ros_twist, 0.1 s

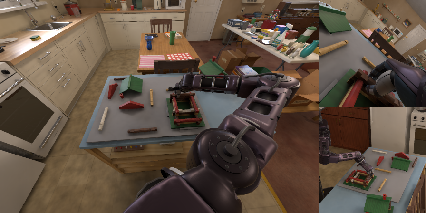R 375 -479 901, 4 -2 -100, 74 -68 5, 13, tips 12 26 105, 20 51 106, 5 52 105, -9 36 47, -18 35 43. Base. Head -45 49. Camera 105 -58 1356, 47 -46 -76, -70 -71 0

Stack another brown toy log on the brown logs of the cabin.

twist: {linear: {x: 0.000, y: 0.000, z: 0.000}, angular: {x: 0.00, y: 0.00, z: 0.00}}
gripper: {position: 0.012}
thumb: {thumb_x: -0.009, thumb_y: -0.050, thumb_z: 0.010}
index: {index_x: 0.002, index_y: 0.032, index_z: 0.011}
middle: {middle_x: 0.001, middle_y: 0.032, middle_z: 0.012}
ring: {ring_x: 0.000, ring_y: 0.000, ring_z: 0.000}
little: {little_x: 0.000, little_y: 0.000, little_z: 0.000}
cmd_vel: {linear: {x: 0.000, y: 0.000}, angular: {z: 0.00}}
head: {pan: 0.00, tilt: 0.00}
